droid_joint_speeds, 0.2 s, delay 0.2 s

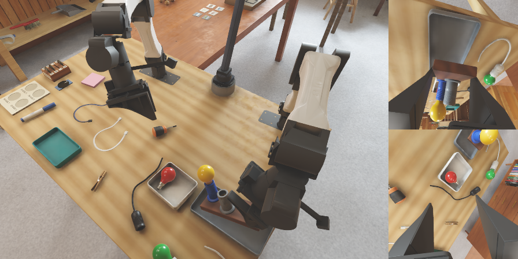R joints 29 20 68 66 75 76, 410 -10 215, 26 43 -86, 62 61 49, 75. L joints -9 29 69 79 68 -102, 478 344 115, 11 -36 -93, 99 -3 12, 63. Camera 733 351 696, -53 -37 -77, -54 84 -3

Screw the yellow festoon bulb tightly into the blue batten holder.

[-0.01, 0.00, 0.00, 0.00, 0.00, 0.00, 0.00, 0.00, 0.25, -0.07, 0.05, -0.05, -0.02, 0.29]
